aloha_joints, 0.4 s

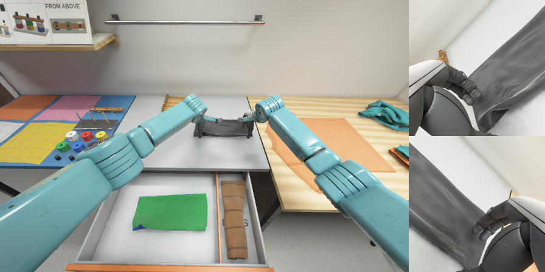R joints 65 16 -41 60 25 -65 27, 707 -193 803, 1 1 -100, 100 -1 1, 58, tips 15 10 124, 21 83 125, 4 83 125. L joints 79 -6 -66 35 31 -57 46, 708 19 803, 1 0 -100, -100 1 -1, 58, tips 15 -11 124, 21 -83 125, 4 -83 125. Torso joints 236. Base. Head 0 45. Camera 179 0 1292, 71 0 -71, 0 -100 0
[1.377, -0.101, -1.159, 0.610, 0.540, -0.995, 0.794, 0.60, 0.015, -0.011, 0.124, 0.021, -0.083, 0.125, 0.004, -0.083, 0.125, 1.130, 0.275, -0.710, 1.041, 0.436, -1.129, 0.476, 0.60, 0.015, 0.010, 0.124, 0.021, 0.083, 0.125, 0.004, 0.083, 0.125, 0.236, 0.000, 0.000, 0.000, 0.001, 0.785]

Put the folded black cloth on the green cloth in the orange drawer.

[1.414, -0.198, -1.197, 0.371, 0.638, -0.887, 0.713, 0.60, 0.015, -0.011, 0.124, 0.021, -0.084, 0.125, 0.004, -0.083, 0.125, 1.139, 0.251, -0.714, 0.962, 0.449, -1.097, 0.449, 0.61, 0.015, 0.010, 0.124, 0.021, 0.084, 0.125, 0.004, 0.084, 0.125, 0.236, 0.000, 0.000, 0.000, 0.003, 0.784]
